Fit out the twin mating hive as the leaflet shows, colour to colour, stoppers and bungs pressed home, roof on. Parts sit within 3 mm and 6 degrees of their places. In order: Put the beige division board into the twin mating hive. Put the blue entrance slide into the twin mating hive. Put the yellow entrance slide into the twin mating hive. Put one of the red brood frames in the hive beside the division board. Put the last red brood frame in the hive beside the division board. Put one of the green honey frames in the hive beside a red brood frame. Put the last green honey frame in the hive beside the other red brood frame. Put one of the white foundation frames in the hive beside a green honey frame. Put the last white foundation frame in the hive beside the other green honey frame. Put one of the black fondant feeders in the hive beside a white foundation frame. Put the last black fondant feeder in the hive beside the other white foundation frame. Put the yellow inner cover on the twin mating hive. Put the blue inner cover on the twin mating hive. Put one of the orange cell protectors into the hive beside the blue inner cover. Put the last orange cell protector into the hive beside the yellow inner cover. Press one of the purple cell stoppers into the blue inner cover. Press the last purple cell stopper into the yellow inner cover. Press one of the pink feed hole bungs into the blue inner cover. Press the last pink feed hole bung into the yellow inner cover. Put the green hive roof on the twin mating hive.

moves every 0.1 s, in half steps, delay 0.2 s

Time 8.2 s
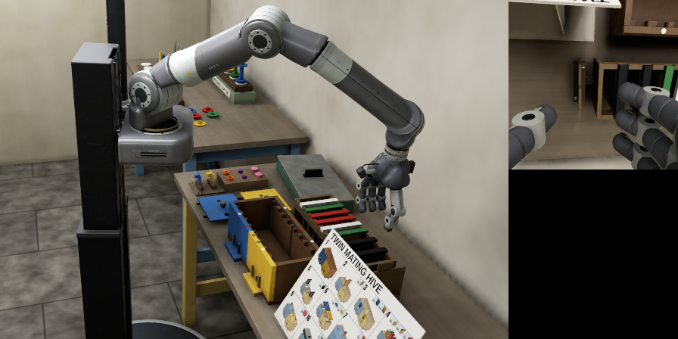C525 R598689592495599510465489593057t500451676i530532678m500532678r470532678e512575600

R502544500t500512500i500495500m500495500r500495500
R498520498t500512500i500496500m500496500r500496500
Rt500513500
R498500498t500503499
Rt500512496i500493498m500493498r500493498
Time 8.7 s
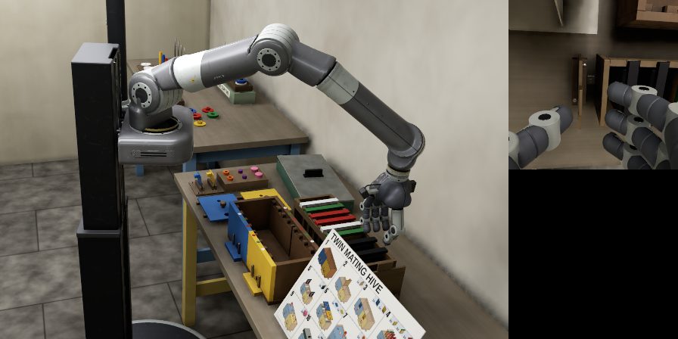C525 R600702593496599510465490593028t500470676i530521678m500521678r470521678e518584600

R500502500t500503500i500499500m500499500r500499500
R504516500t500511497i500495498m500495498r500495498
R506538498t500499502i500503501m500503501r500503501
R512564496500498500500t500502500i500500499m500500499r500500499
R514582494t500498502i500504501m500504501r500504501
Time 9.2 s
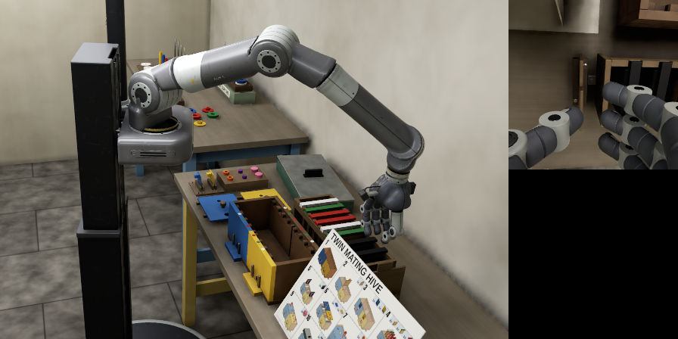C525 R601705593496599510465490593014t500479674i530517677m500517677r470517677e519585599

R510590494498500498500
R506590498
R502576500
R500558500
R500540500
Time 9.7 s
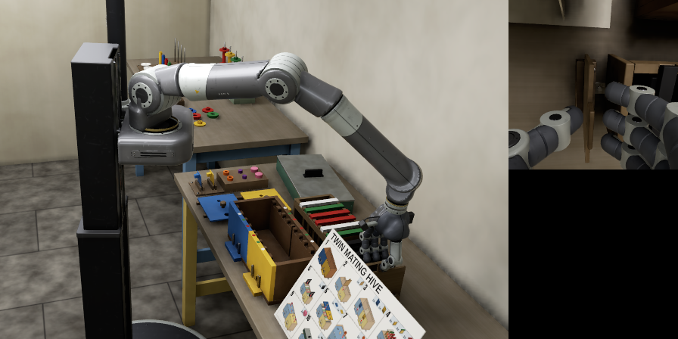C525 R603728592496599509464490593019t500477676i530520678m500520678r470520678e525602598

R500530500
R500516500
hold
hold
Rt500504500i500496500m500496500r500496500
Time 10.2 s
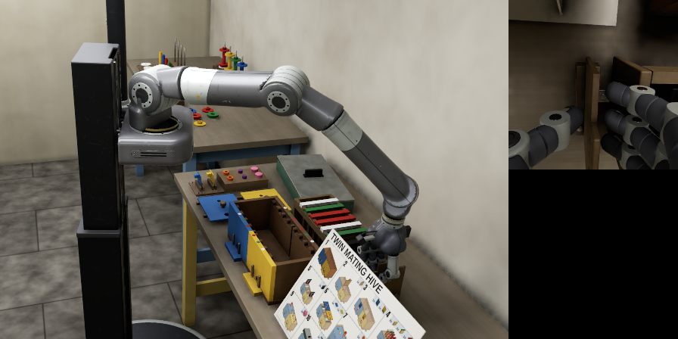C525 R603737592496600509464490593020t500477676i530520678m500520678r470520678e527610598

R500500500t500505500
Rt500505500i500495500m500495500r500495500
Rt500505500i500495500m500495500r500495500
R500500500t500505500i500496500m500496500r500496500
Rt500505500i500495500m500495500r500495500
